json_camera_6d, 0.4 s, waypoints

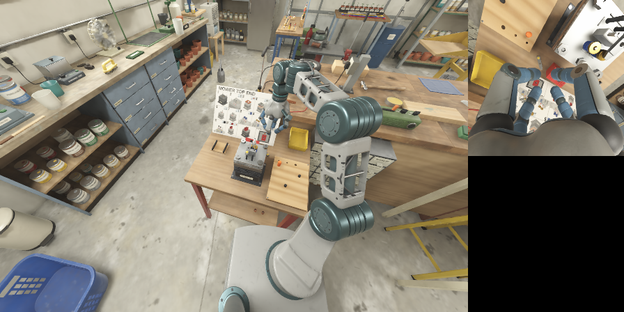R 179 -133 749, -1 61 79, -87 -40 30, 33, tips 0 -26 157, 26 0 158, 0 26 158, -25 0 157. Base. Camera 748, 0 -60 -80
{"arm": {"position": [0.179, -0.133, 0.749], "rotation": [-0.501, 0.683, -0.532, -0.865, -0.399, 0.303], "gripper": 0.033, "thumb": [0.000, -0.026, 0.157], "index": [0.026, 0.000, 0.158], "middle": [0.000, 0.026, 0.158], "ring": [-0.025, 0.000, 0.157]}, "base": [0.000, 0.000, 0.000]}

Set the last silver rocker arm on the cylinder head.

{"arm": {"position": [0.206, -0.056, 0.889], "rotation": [-0.221, 0.770, -0.598, -0.969, -0.242, 0.047], "gripper": 0.034, "thumb": [0.000, -0.027, 0.157], "index": [0.026, 0.000, 0.158], "middle": [0.000, 0.027, 0.158], "ring": [-0.027, 0.000, 0.157]}, "base": [0.000, 0.000, 0.000]}
